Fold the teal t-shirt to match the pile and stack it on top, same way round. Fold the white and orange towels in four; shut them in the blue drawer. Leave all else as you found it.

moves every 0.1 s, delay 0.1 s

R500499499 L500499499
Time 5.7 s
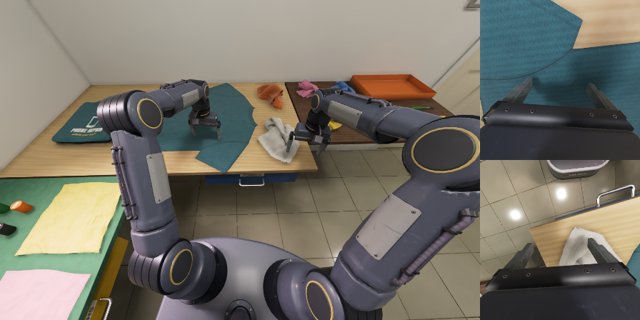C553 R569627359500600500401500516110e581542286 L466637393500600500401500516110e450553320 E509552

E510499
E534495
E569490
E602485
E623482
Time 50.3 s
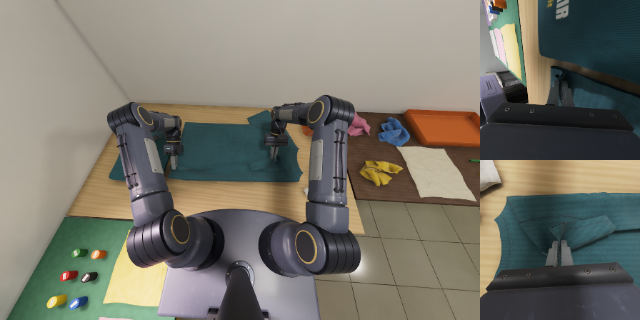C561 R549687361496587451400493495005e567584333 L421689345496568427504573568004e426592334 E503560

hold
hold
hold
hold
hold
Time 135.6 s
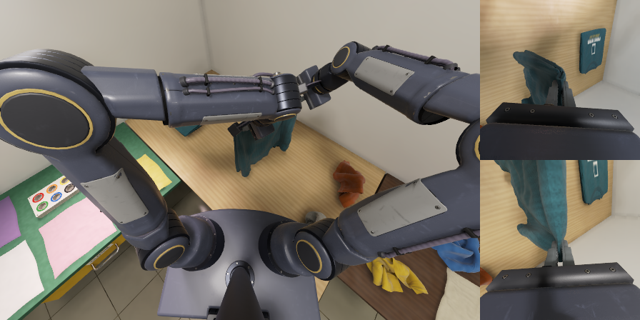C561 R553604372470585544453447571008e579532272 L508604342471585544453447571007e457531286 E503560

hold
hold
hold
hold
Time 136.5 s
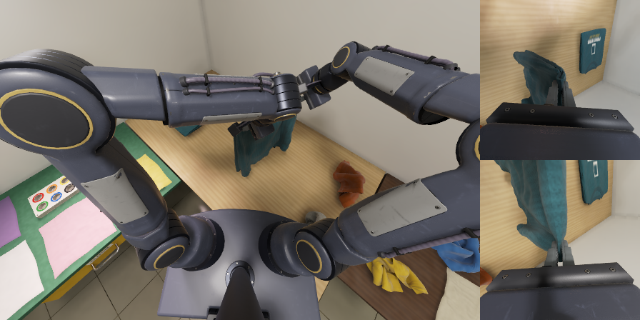C561 R553604372470585544453447571008e579532272 L508604342471585544453447571007e457531286 E503560

hold
hold
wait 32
R495498500501504500500 L492498505501503500500
R491496502502507501500 L485496512502506501500
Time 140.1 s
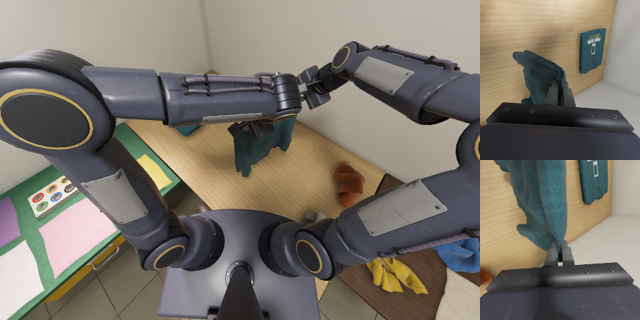C561 R553604373470585544453447571008e579532272 L508604343471585544454447571007e457531286 E503560

R487495503502507501500 L480496515502507501500
R488495503502507501500 L481496515502507501500
R488496502502508501500 L482496515502508501500
R489496501502508500500 L482496514501508501500
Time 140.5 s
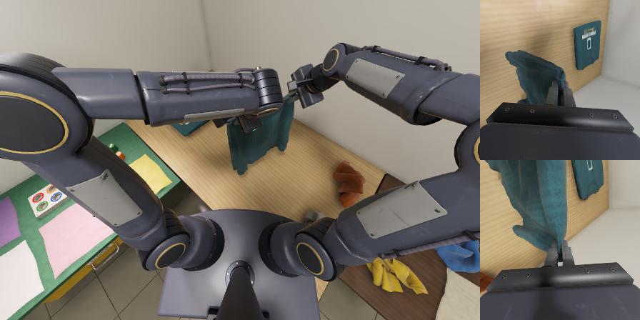C561 R549602374474583549461445574008e578531271 L501602349474583549461445574007e451531284 E503560

R489496501501508500500 L482496514502508501500
R488496502501507501500 L482496514502508501500
R488496502502508501500 L483496514502508501500
R489496501502508501500 L484496514501507500500
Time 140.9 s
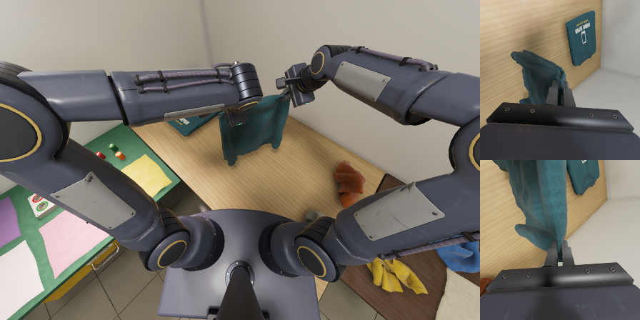C561 R544601375479582553470443577008e575531271 L494601355479582553471443577007e445531282 E503560

R488496500502508500500 L484496514502507500500
R489496500502507500500 L484496514502507501500
R488496500501507500500 L484496514502508501500
R489496500501508501500 L486496513501508500500
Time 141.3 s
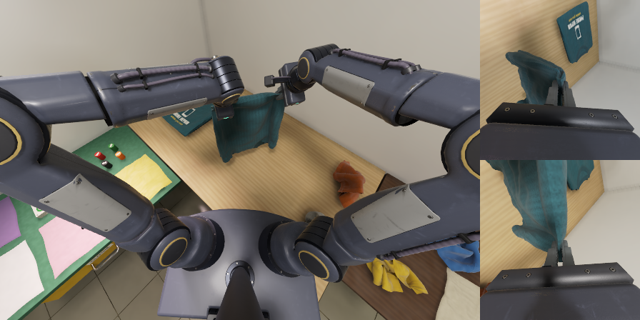C561 R540600376485581557479441578008e572530271 L487600362484581557479441578007e440531279 E503560

R488496500502508501500 L485496513501508500500
R488496500502508500500 L485496513502507500500
R488496499501507500500 L486496513502507500500
R488496499501507500500 L487496513502508501500
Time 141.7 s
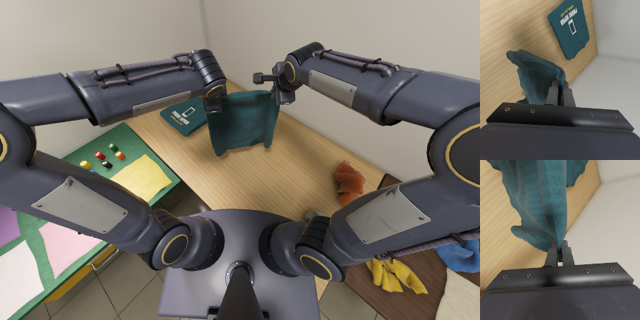C561 R534599376491580559488440579008e568529271 L481599368491580560487440579007e436531277 E503560

R488496499502508500500 L487496513502508501500
R488497499502508500500 L487496513502508500500
R488497498501508500500 L487496513501508500500
R488497498501508500500 L488496512501508500500
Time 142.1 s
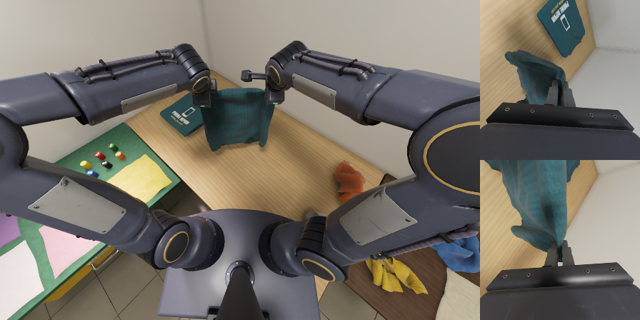C561 R529597376497579562496438579008e562529271 L476598374497579562497438579007e434532275 E503560

R488496498501508500500 L488496512501507500500
R488496498502507500500 L488496512502507500500
R488496498502507500500 L488496512502508500500
R488497498501508500500 L489497512502508500500
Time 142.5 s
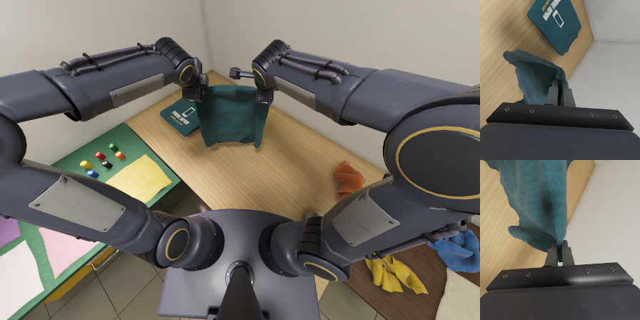C561 R524596376504578563505437578008e556529271 L471596379504578563505437577007e432532275 E503560

R488497498501508500500 L489497512501507500500
R487497497501508500500 L490497512501508500500
R488496497502508500500 L490496511501508500500
R487496497502507500500 L491496510502508500500
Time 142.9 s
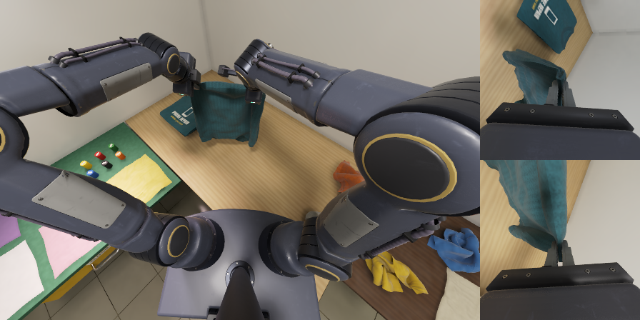C561 R519595375511577563513436576008e548529271 L466596384511577563513436576007e431533276 E503560

R487497497501507500500 L491496510502508500500
R487497497501508500500 L491497510501508500500
R488497497501508500500 L491497511501508500500
R487497496501508500500 L491497511501508500500
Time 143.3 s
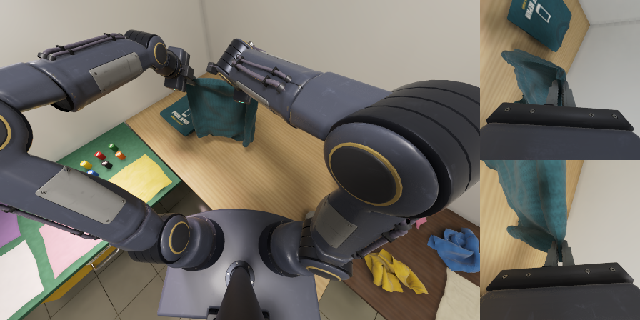C561 R514594374518576563521435573008e541530271 L462594389518576563521435573007e429534278 E503560

R487497496501508500500 L491496510501507500500
R487497496501508500500 L492496509501508500500
R487497497501507500500 L493497509501508500500
R487497497501507500500 L493497509501508500500
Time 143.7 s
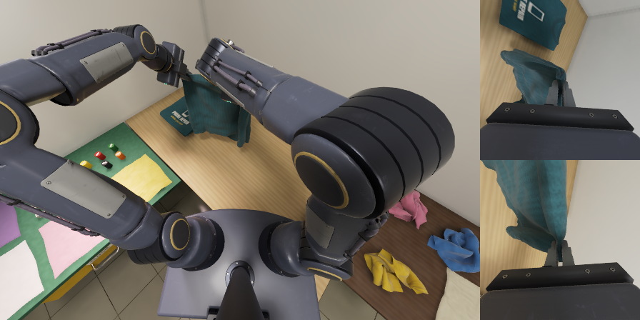C561 R508593373525575561529434569008e533532271 L458593394526575561529434569007e427536282 E503560

R487496496501508499500 L493497509501508500500
R488497495501508499500 L493496508501507500500
R492498497501505500500 L496497505501504500500
hold
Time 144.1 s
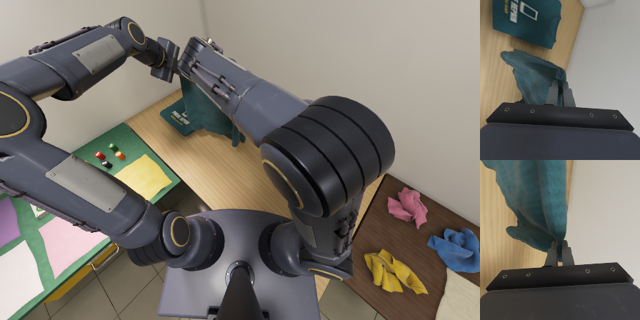C561 R502593372532574559535433565008e526535272 L455593398532574559535433566007e425538286 E503560

hold
hold
hold
hold
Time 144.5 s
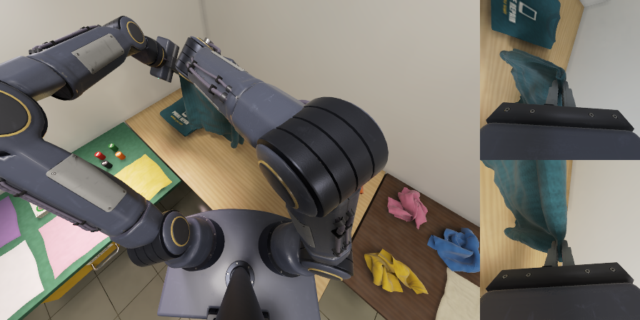C561 R502592372532574559536433565008e525536272 L455593398532574559535433565007e425538286 E503560

R502499498
hold
R502498499
hold
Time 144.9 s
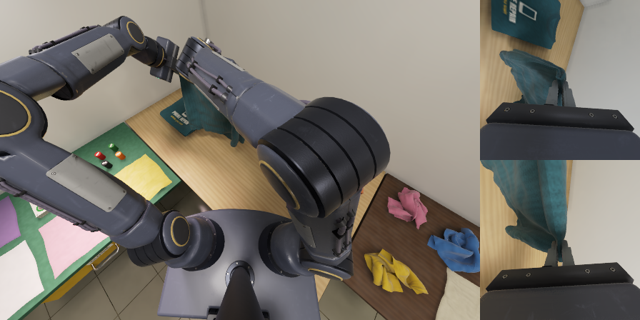C561 R502592372532574559536433565008e525536272 L455593398532574559535433565007e425538286 E503560

hold
hold
hold
hold
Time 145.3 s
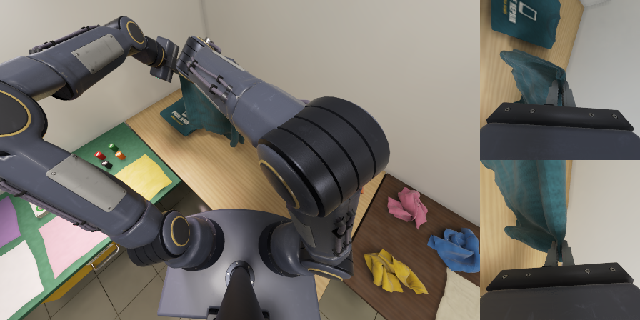C561 R502592372532574559536433565008e525536272 L455593398532574559535433565007e425538286 E503560

hold
hold
hold
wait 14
B501504498
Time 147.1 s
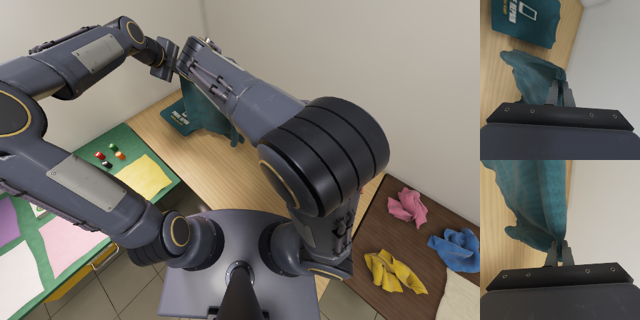C561 R502592372532574559536433565008e525536272 L455593398532574559535433565007e425538286 E503560

B503513493
B506524488
L498500500500501500500 B509534483
B511543478
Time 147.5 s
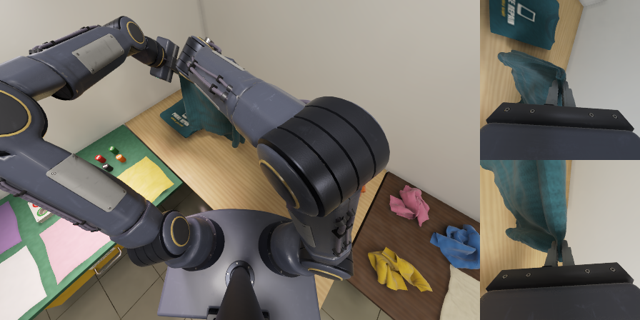C561 R502592372532574559536433565008e526536272 L454592398532574559535433565007e425538286 E503560

B513551473
B515557469
B517562467
B518565465
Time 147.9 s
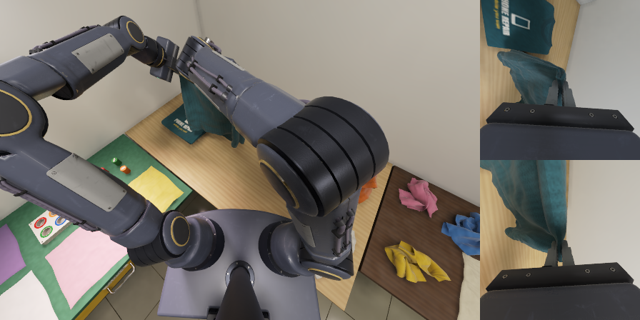C561 R502592372532574559536433565008e528536272 L455593398532574559536433565007e427539285 E503560

B519569463
B519569463
B519569464
B518567465
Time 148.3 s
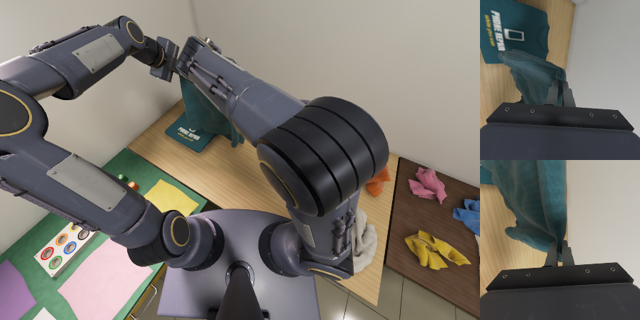C561 R502592372532574559536433565008e528536272 L455593398532574559536433565007e428539285 E503560

B517562467
B515555470
B513548475
B510541479
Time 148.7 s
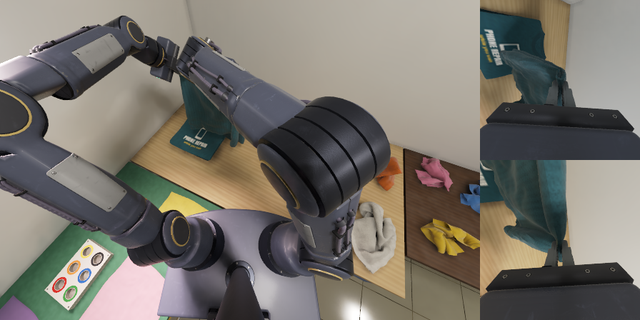C561 R503592372532574559535433565008e528536271 L455593398532574558536433565007e427539285 E503560

B508531484
B505521488
B503511494
hold
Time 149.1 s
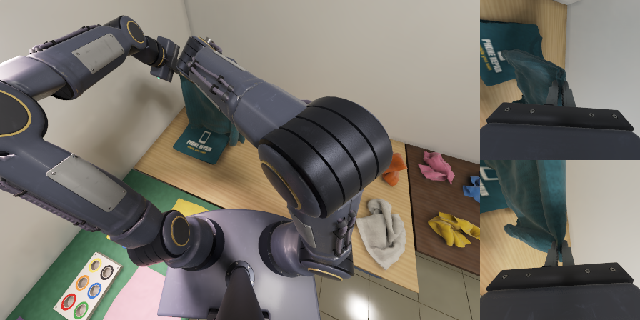C561 R503592372532574559536433565008e527535271 L455593398532574559536433565007e426538286 E503560

R502499498
hold
hold
hold
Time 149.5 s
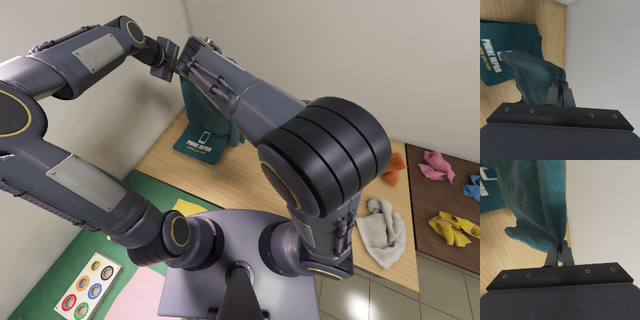C561 R502592372532574559536433565008e525536272 L455593398532574559536433565007e425539286 E503560

hold
hold
hold
hold
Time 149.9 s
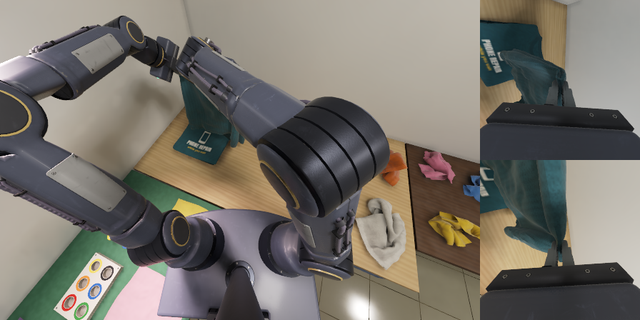C561 R502592372532574559536433565008e525536272 L455593398532574559536433565007e425539286 E503560

hold
hold
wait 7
R499499512502499500500 L498499511502500499500
R497500526504498499500 L496499523503499499500
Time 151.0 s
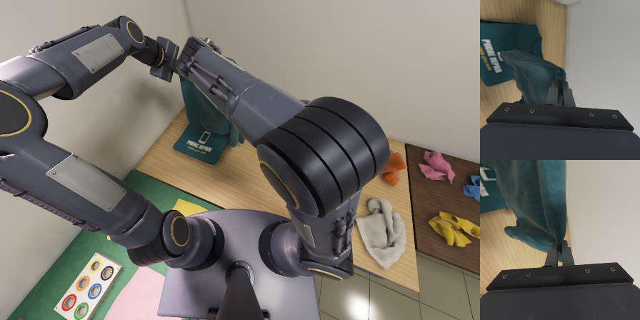C561 R502592372532574559536433565008e525536272 L455593398532574559536433565007e425539286 E503560

R496501533504497498500 L495501530504499498500
R497500532504497498500 L495500529505499498500
R497499530505496499500 L495499527505499498500
R497500529505497499500 L496499526505499499500
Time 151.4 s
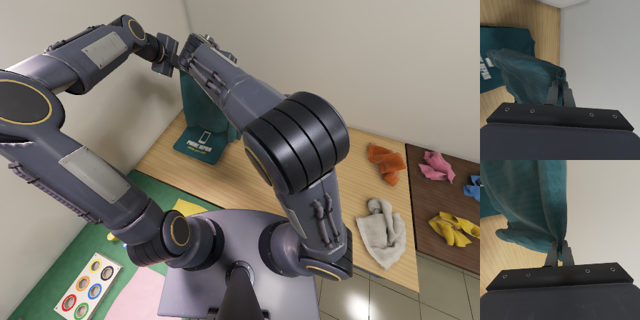C561 R501593384532571563532429563008e521540279 L452593409534571562533429562007e424543294 E503560

R497500528505497499500 L496500525505498499500
R497501527505497499500 L496500525504498498500
R498501527505496499500 L496500524504499498500
R498501526505496499500 L497501524505499498500
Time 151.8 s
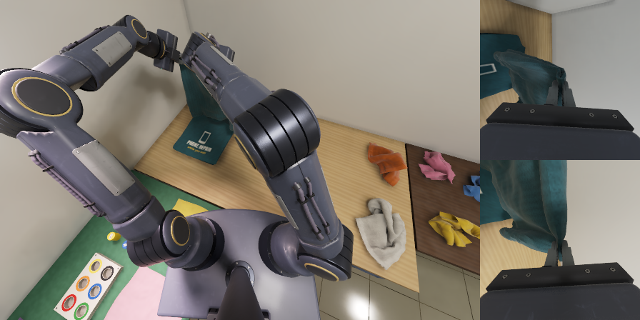C561 R499593397530566569528425560008e518545287 L450593420534566567530425559007e423548303 E503560

R498501524505497499500 L497501522505499498500
R498501523505497498500 L497500522505499498500
R499501523504497498500 L497501520505499498500
R499501522504497499500 L499501520505498498500
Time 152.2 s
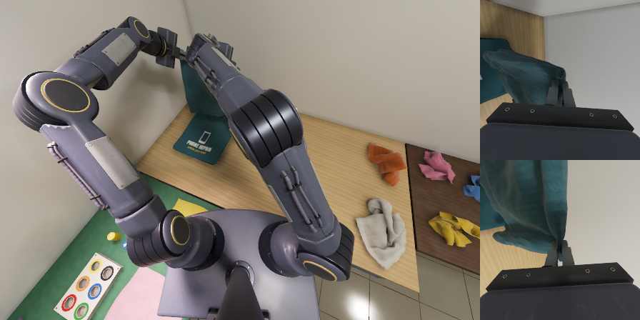C561 R497594409528560575522420556008e515551295 L448594431535560572527420554007e423555311 E503560

R500502520505497499500 L499501519505498498500
R500502519505496498500 L499501518505499499500
R501502518505497498500 L499502516504499499500
R500502517505497499500 L500502515504498498500
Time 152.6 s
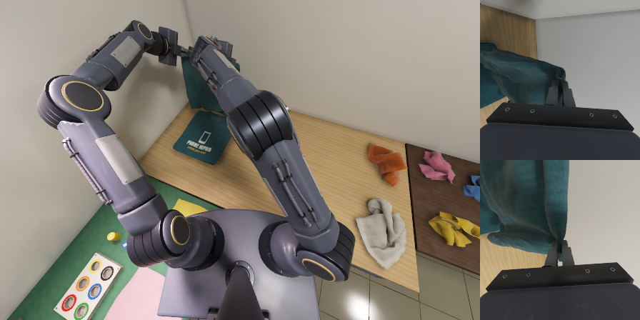C561 R497596417526556579518417553008e514555299 L447596439535555576524417550007e423559315 E503560

R501503516505497499500 L501502514505498498500
R502502515505497499500 L501502514505499498500
R503502513505497498500 L502502513505499498500
R503502512505496498500 L502502511504499498500
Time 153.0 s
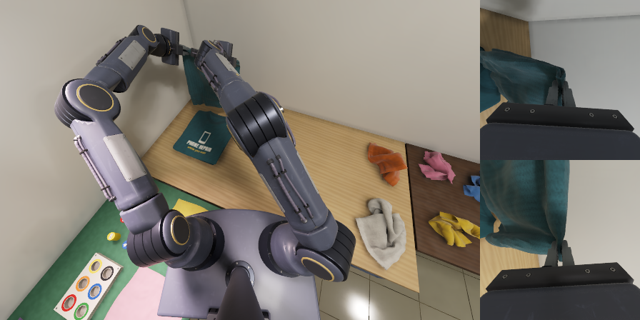C561 R497597424523550583515414548008e514559303 L447597445535550579521413546007e423564320 E503560

R504503511504496498500 L503502510504498498500
R504503509504497499500 L504502509504499498500
R504503508504498499500 L505503508504499499500
R505503507 L504503507503500499500
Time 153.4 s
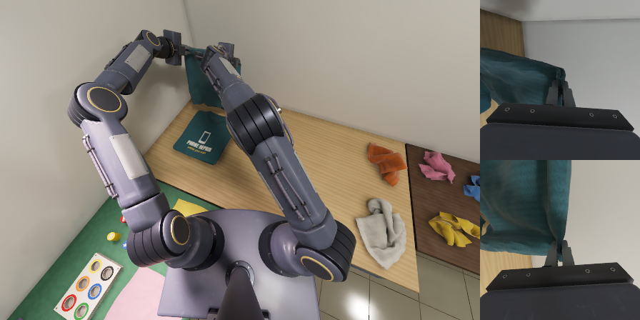C561 R498599429520545587510411544008e513561305 L448599450535545582517411541007e424568323 E503560

R506504507502500500500 L505504507502500499500
R505505507502500500500 L504505507502500499500
R504506507502500500500 L505506506
R504506506502500500500 L504506506502500500500
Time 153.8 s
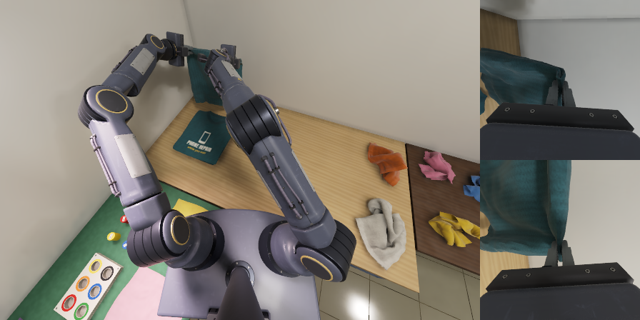C561 R499601433520542588509409541008e513564307 L449601454535542584516409539007e425572326 E503560

R504508505502500500500 L504507505502500500500
R504508505502500499500 L504507505502500499500
R504508504503500499500 L503508504502500499500
R504508503 L503508504502500499500
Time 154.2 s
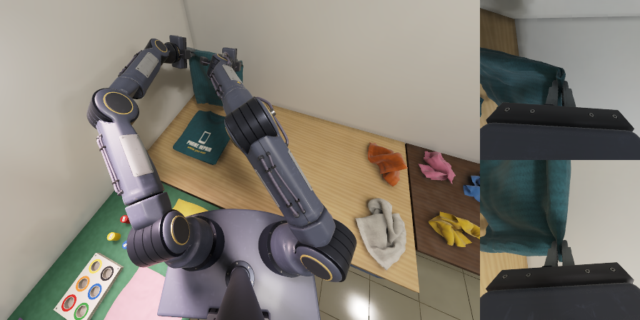C561 R500604436520540589509408539008e512567309 L451604457535540585515408537007e425576328 E503560

R503509502502500500500 L503508503502500500500
R503507502502500500500 L502508502502500500500
R502505501
L501501499
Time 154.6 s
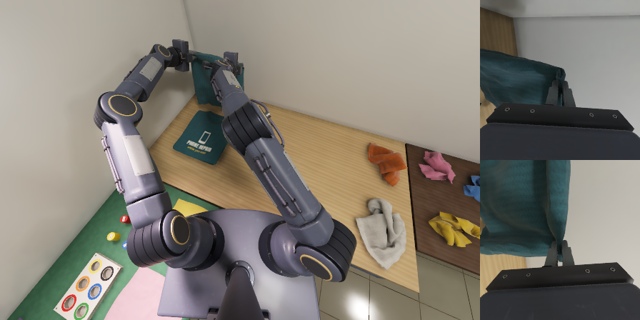C561 R501608438520538590509407537008e510570310 L451608458536538585515407535007e425580330 E503560

hold
R501498498
hold
hold
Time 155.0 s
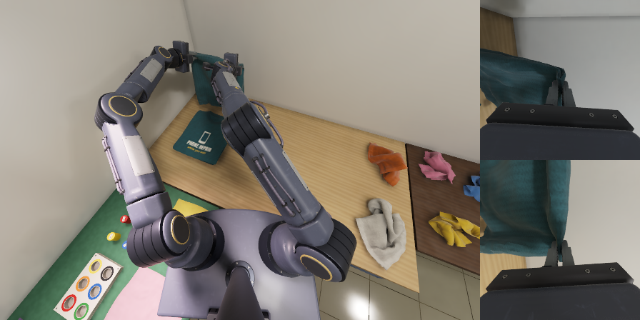C561 R501609438520537591508407537008e510570310 L451609459536538585515407535007e425580330 E503560

L502498498
R501498498 L503497498
hold
hold
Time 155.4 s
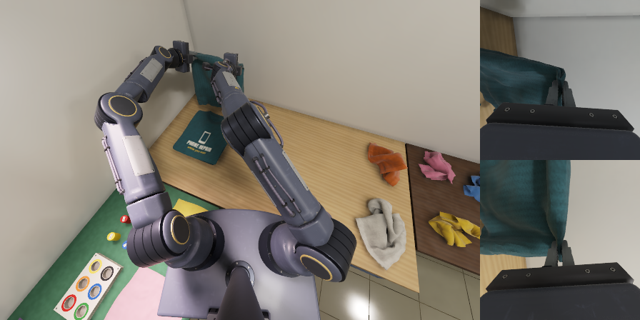C561 R501609438520538591508407537008e510570310 L452609459536538585515407535007e425580330 E503560

hold
hold
hold
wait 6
R501504498500500500500 L501504498
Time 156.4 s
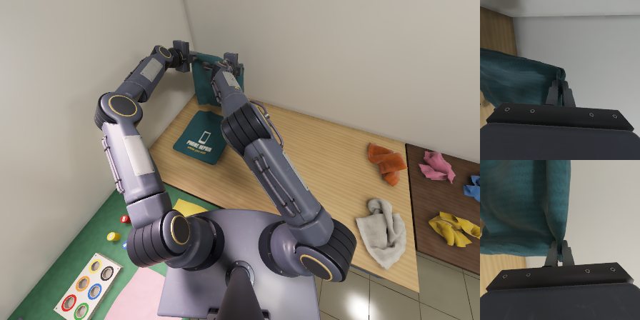C561 R501609438520538591508407537008e510570310 L452609459536538585515407535007e425580330 E503560

R501509497 L501509497500500500500
R501512497499499500500 L500512497499500500500
R500511496 L499511496
R500512495 L500511495499500501500
